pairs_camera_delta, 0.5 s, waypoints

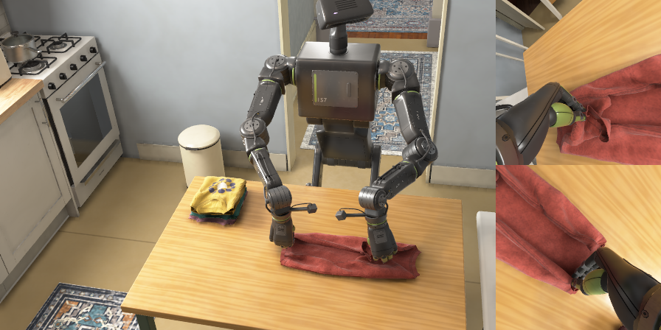R 147 244 1964, 26 20 94, -14 98 -17, 0, tips 14 40 125, 19 53 126, 3 50 126, -12 47 122, -28 49 109. L 405 285 1836, 19 49 85, -16 -84 52, 0, tips 15 -41 126, 22 -53 126, 2 -47 126, -13 -46 122, -28 -49 109. Base. Camera 1352, -9 -82 -56

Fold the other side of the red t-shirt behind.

R: position x=+0 y=+0 z=+0 thumb thumb_x=+5 thumb_y=+31 thumb_z=-15 index index_x=+0 index_y=-19 index_z=-8 middle middle_x=+1 middle_y=-9 middle_z=-4 ring ring_x=+0 ring_y=+0 ring_z=+0 | L: position x=-2 y=+7 z=-3 thumb thumb_x=+4 thumb_y=-36 thumb_z=-16 index index_x=-2 index_y=+20 index_z=-8 middle middle_x=+2 middle_y=+9 middle_z=-5 ring ring_x=+0 ring_y=-1 ring_z=+0 little little_x=+0 little_y=+0 little_z=+0 | base forward=+0 left=+0 turn_left=+0.0
